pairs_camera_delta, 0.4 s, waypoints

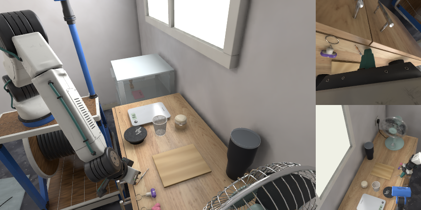R -93 276 721, 30 46 83, -87 -23 44, 0. Camera 639, -6 -83 -56

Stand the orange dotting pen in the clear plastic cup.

position x=+2 y=-10 z=-27 rotation rx=+0.0 ry=+1.3 rz=+0.8 grip=+22
